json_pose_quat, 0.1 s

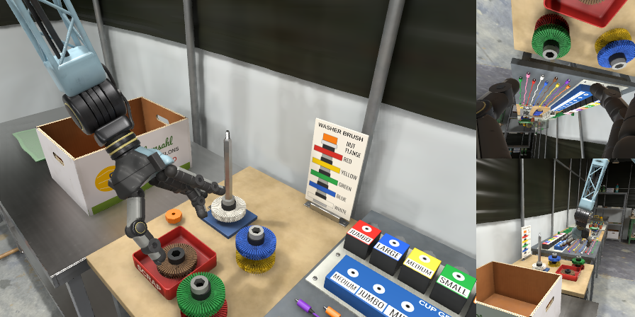R 594 75 208, 31 -51 -80, 86 51 1, 111, tips 0 -69 176, 30 124 158, 0 66 178, -30 119 162. Camera 441 -408 664, 44 74 -51, 86 -51 0
{"arm": {"position": [0.594, 0.075, 0.208], "rotation": [0.273, 0.472, 0.825, -0.151], "gripper": 0.111, "thumb": [0.000, -0.069, 0.176], "index": [0.030, 0.124, 0.158], "middle": [0.000, 0.066, 0.178], "ring": [-0.030, 0.119, 0.162]}}

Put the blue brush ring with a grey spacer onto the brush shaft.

{"arm": {"position": [0.623, 0.095, 0.161], "rotation": [0.272, 0.470, 0.827, -0.148], "index": [0.030, 0.125, 0.157], "middle": [0.000, 0.065, 0.178], "ring": [-0.030, 0.123, 0.159]}}
